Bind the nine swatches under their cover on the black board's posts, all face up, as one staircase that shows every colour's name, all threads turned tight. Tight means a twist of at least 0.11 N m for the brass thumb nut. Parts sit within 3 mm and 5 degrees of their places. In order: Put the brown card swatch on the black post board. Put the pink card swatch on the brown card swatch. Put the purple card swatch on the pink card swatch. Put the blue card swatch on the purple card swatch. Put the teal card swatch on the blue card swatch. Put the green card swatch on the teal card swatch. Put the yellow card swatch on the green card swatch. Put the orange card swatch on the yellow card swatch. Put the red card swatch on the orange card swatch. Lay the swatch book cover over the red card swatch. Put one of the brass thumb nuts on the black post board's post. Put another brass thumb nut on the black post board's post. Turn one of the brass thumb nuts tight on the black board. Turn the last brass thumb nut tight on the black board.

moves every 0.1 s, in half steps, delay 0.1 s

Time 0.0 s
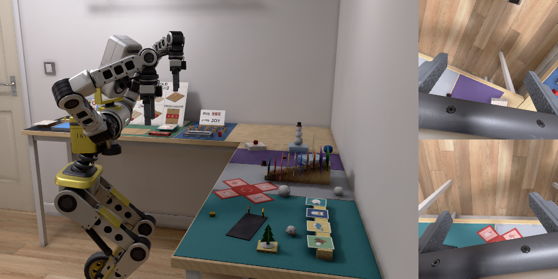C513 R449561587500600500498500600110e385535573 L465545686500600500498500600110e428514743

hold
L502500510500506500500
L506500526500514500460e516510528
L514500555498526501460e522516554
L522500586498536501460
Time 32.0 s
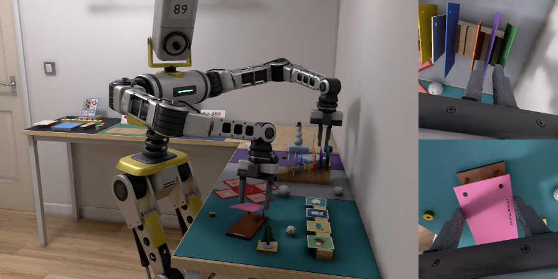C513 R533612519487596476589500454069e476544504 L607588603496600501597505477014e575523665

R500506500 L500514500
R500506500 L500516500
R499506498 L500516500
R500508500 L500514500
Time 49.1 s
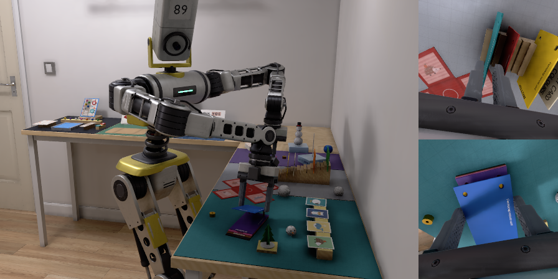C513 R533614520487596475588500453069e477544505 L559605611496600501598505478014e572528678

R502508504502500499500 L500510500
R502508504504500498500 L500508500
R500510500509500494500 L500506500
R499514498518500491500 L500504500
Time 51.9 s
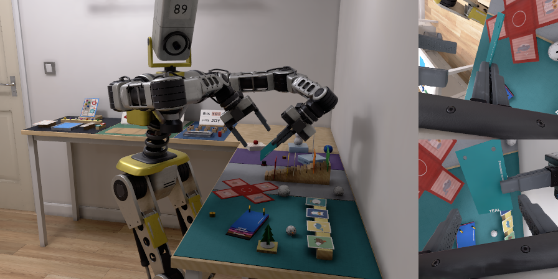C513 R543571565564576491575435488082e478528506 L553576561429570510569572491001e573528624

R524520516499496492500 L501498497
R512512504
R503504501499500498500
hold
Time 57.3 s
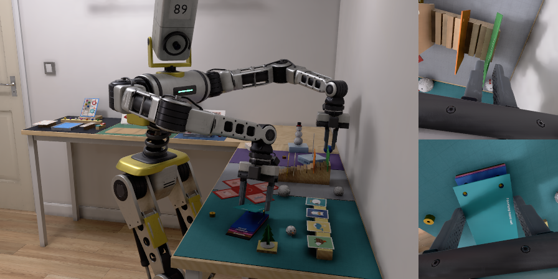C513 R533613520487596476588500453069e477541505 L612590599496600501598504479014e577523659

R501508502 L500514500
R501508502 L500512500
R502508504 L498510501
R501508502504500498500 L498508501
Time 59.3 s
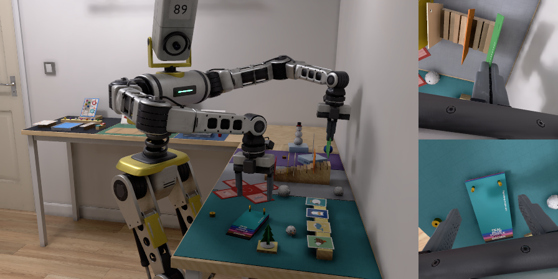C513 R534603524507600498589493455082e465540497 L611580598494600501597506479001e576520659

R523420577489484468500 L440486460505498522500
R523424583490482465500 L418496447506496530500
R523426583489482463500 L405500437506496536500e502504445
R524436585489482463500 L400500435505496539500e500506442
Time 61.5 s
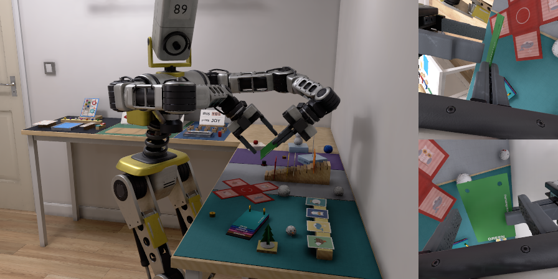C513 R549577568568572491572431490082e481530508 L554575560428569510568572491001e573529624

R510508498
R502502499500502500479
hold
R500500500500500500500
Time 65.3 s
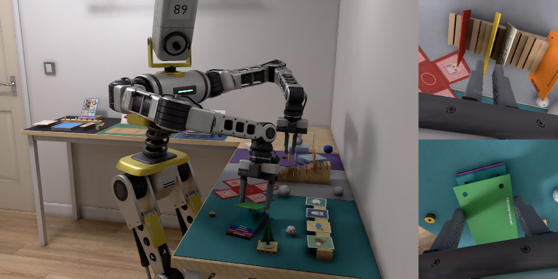C513 R534612520487596476588500452069e477540505 L577596606496600501597504478014e573524675

R500506500 L498512501
R499506498 L500514500
R499506498 L500516500
R500508500 L500516500
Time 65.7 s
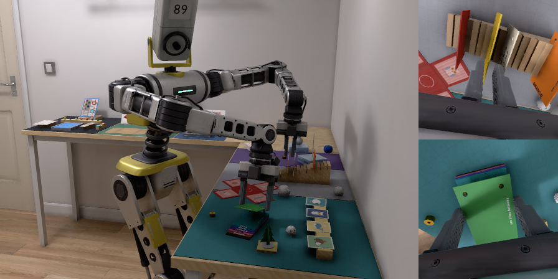C513 R534614520487596476588500452069e477541505 L576599606496600501597504478014e573525674

R501508502 L499514498
R501508502 L500512500
R502508504 L498510501
R502508504504500498500 L498508501
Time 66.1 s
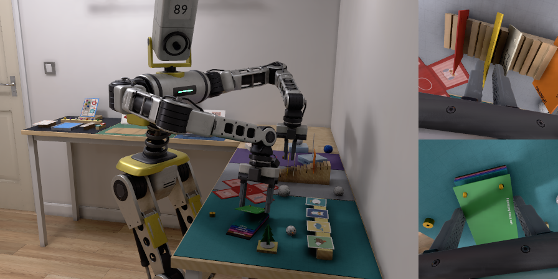C513 R534615520487596476588500452069e478542505 L576602606496600501597504478014e573526674

R501510502507500497500 L500506500
R499512498516500491500 L500504500
R498514496524500486500 L500504500
R498514496528500484500
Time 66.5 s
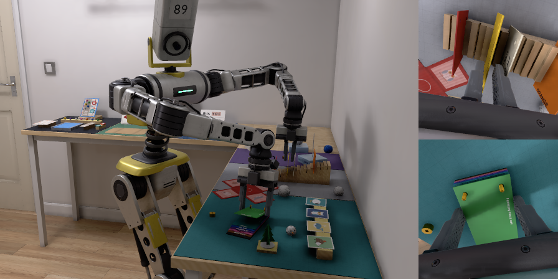C513 R534617521492598484588500452069e475543504 L576603606496600501597504478014e574527674

R499512498527500487513 L500500500500500500486
R500506500518500491500
hold
R502500499
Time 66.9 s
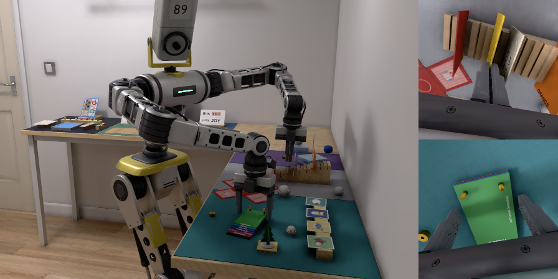C513 R534619520500600500588500452082e467546499 L576603606496600501597504478001e574527674

R502498499 L502498499
R500490500 L502488499
R499476503 L502474499
R499452503e498468494 L502450499e495478504
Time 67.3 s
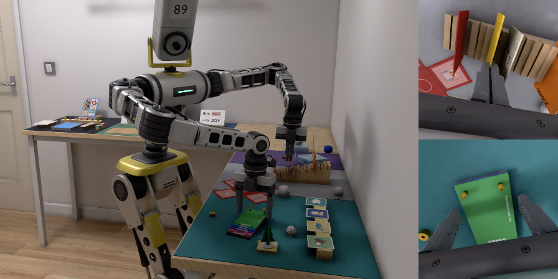C513 R534617520500600500588499452082e467545499 L576600606496600501597505478001e573526674

R501428508498498496500 L501436497
R504414526495494489500 L498434490502500504500
R509408548494490481500 L492442481502500510500
R513410564491486473500 L482458460503498518500
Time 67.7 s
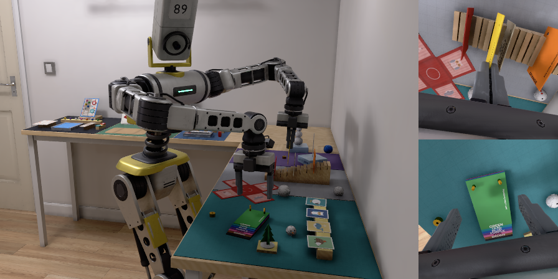C513 R534602524506600498589493455082e466538497 L576589604494600502597506478001e573522675

R515416574489484468500 L469472439505496528500
R515420580490484465500 L458480418508496540500e518488406
R514422583490484465500 L451480406508494546500
R514428583490482465500 L448480398509494548500
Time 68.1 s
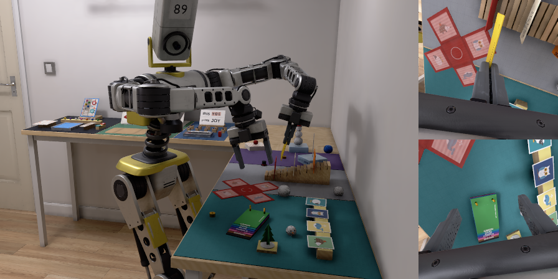C513 R538584540531595492589469467082e466530498 L569582590470595506594530481001e575519661

R517440584490482465500 L448478398507494549500
R523462588489482463500 L448476398507494549500e493528386
R528482590489482461500 L453476405507494545500e484530392
R530502574491484467500 L467482429505496533500e484528418
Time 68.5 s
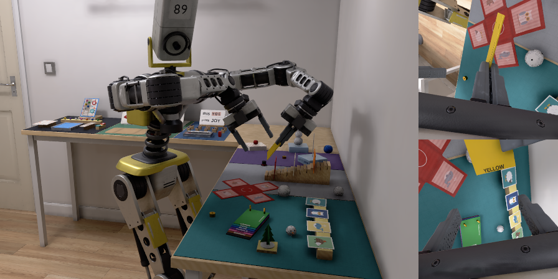C513 R542573559556582490580443482082e472524502 L557577568438578510577562488001e576524636

R526512554493488477500 L481490458502496521500e488518455
R517512530497494486500 L492496481e495508483
R509506511
L500500500500500500500
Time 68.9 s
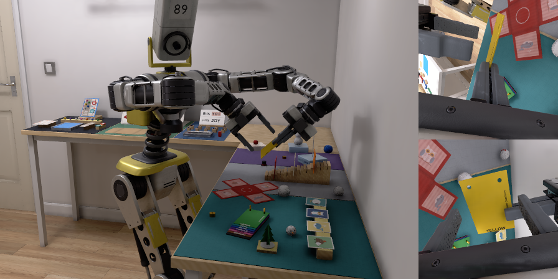C513 R547575569569572491572431490082e481527508 L553575560429569510569572491001e573528624

hold
hold
R506510498
R514518497498498501500
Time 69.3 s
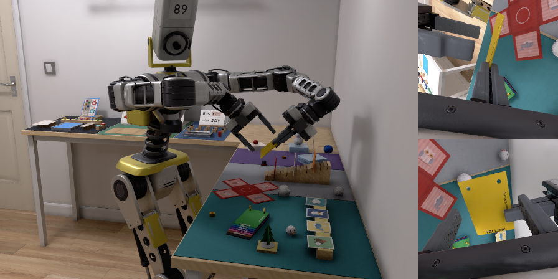C513 R547575569569572491572431490082e481527508 L553575560428569510569572491001e573528624

R520522496
R520520496
R512514497
R504506500500500500479
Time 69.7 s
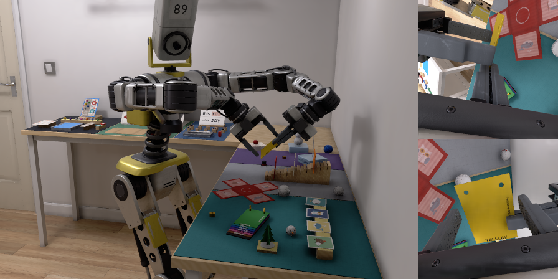C513 R551579568568573491572431491082e482530509 L554575560428569510569572491001e573528624

hold
hold
hold
L500500500500500500513
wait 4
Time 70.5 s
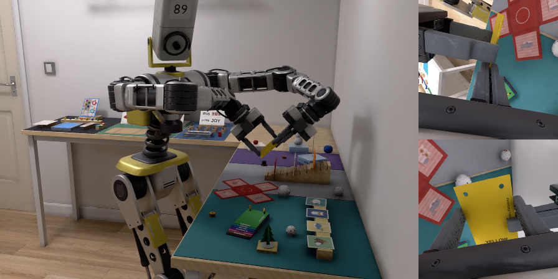C513 R551580568568573491572431491069e482530509 L553575560428569510569572491001e573528624

hold
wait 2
L502500499
R496504500 L508492499
R488510498 L517484500
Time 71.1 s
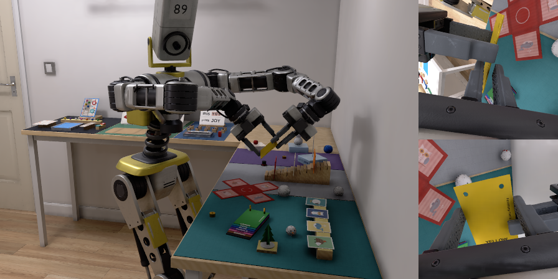C513 R551580568568573491572431491069e482530509 L554575560428569510569572491014e573528624

R479522487500504506500 L526478500499500498500
R474530467500510515500 L535480505500500496500
R471540434499518530500 L544498523498502486500
R470546404498522542500e469492476 L552516543495504476500
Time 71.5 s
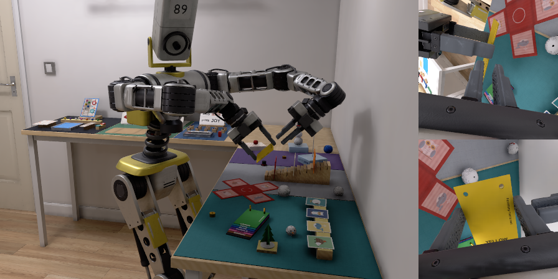C513 R546585563562578488577437488069e479531506 L560571561430571510571570491014e573526624

R469552396497526546500e472492479 L564528561493504466500
R470556400497526546500 L569532569493504462500e514474576
R472560404499524546500 L573534572495504461500e509478576
R472564404498524544500 L574534571495504461500e506484578
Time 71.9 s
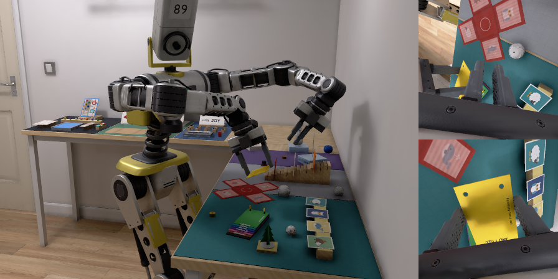C513 R540596541529593478590465473069e474531502 L574577574450587507585550485014e576522639

R471560408498524542500 L578534574494506459500e503490581
R473552414497522540500 L579534578492506458500e500494584
R478536431498518533500 L578532576492506458500e495498584
R485522452498514522500 L571528568493504462500
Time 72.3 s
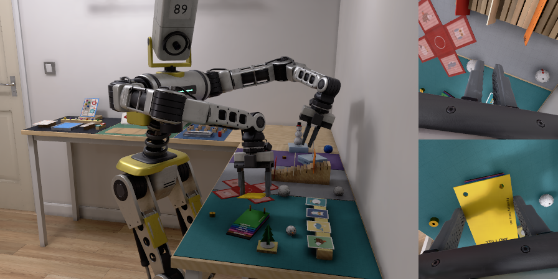C513 R534607524499597476591490459069e475535503 L588584588475597504595525481014e577520653

R491510473498506512500 L549518547496502474500
L525510524498502486500
L510504509
hold
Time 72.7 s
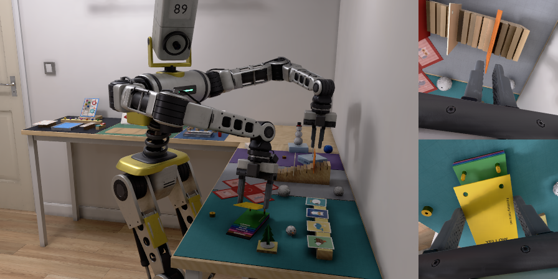C513 R532611517487596476589500454069e476537504 L600588599496600501597504477014e575521664

hold
hold
R505500507500502500500
R507502512500504500500 L500502500
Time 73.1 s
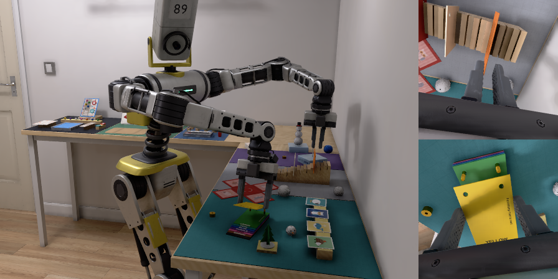C513 R532610518487596476588500453069e476537504 L600588599496600501597504477014e575521664

R508506514 L498504501
R506508510 L498506501
R503508507 L498508501
R502506504 L498510501
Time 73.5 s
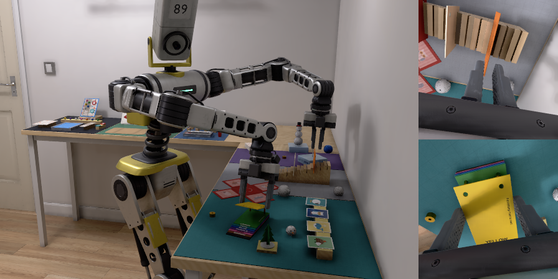C513 R534612520487596476588500452069e478538505 L600589599496600501597504477014e575522664

R501506502 L498512501
R500506500 L500514500
R500506500 L500516500
R499506498 L498516501
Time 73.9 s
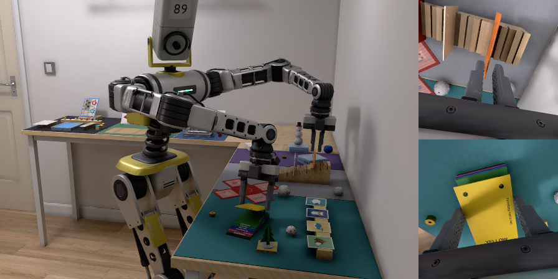C513 R534613521487596476588500452069e478538506 L599592599496600501597505478014e576523664

R500508500 L498514501
R501508502 L500514500
R502508504 L500512500
R503508501 L500510500
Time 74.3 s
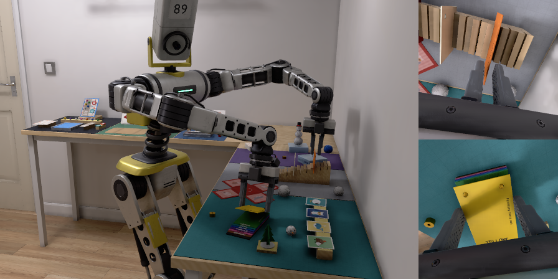C513 R534615521487596476588500452069e479539506 L599595599496600501597505477014e576524664

R501508502504500498500 L500508500
R500510500509500496500 L500508500
R499512498516500491500
R499512498523500486500 L500502500
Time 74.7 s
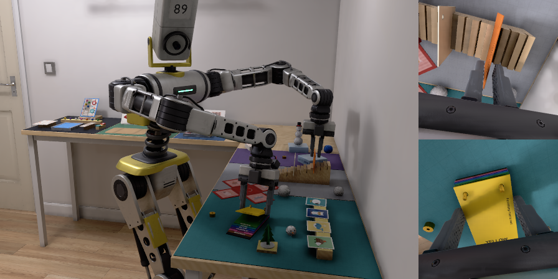C513 R534617521490598482588500452069e476541504 L599597599496600501597505478014e576525664

R499512498523500486500
R499510498520500490513 L500500500500500500486
hold
hold
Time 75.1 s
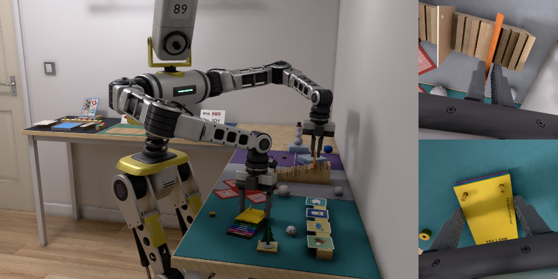C513 R534619520497600495588500452082e471543501 L599597599495600501597505477001e576525664

R500500500
R500498500500500500500 L500498500
R500488500 L500488500
R500474500 L502474499
R499450503499500498500 L502454499e496480502
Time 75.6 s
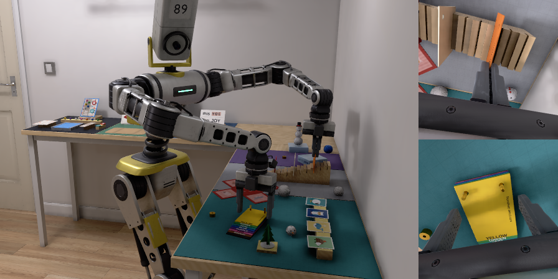C513 R534618520497600495588500452082e470543500 L599596599496600501597505478001e576524664

R501430508498498496500 L501438497e494474502
R505414528497494488500 L492438490502498504500e496472491
R509408548495490478500 L477450481503498512500
R511412565492486471500 L457468464504498520500
